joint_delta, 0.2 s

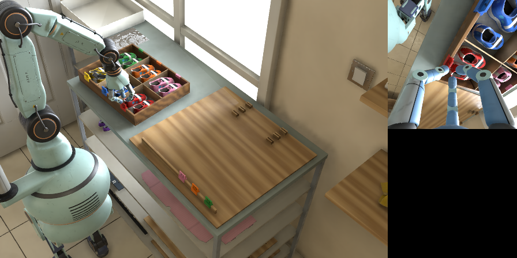R joints 95 -1 135 20 39 -23, -31 -347 924, 1 -16 -99, 8 -98 16, 17, tips 0 -17 147, 14 8 146, -14 9 147. Torso joints 165. Base. Camera -1265 309 2144, 54 -45 -71, -63 -77 1

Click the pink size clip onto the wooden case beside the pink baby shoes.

R531486482491540484499t500500500i500500500m500500500 B500500500
